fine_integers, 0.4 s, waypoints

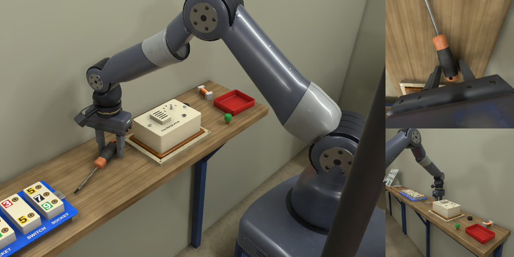R 567 238 17, 0 0 -100, 88 47 0, 47. Base. Camera -242 671 720, 61 -55 -57, -64 -76 4
56685,23850,1735,-16100,-26973,-68,4667,0,0,0

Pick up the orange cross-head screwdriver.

56706,23905,1633,-16099,-26975,-52,667,-24,1,0
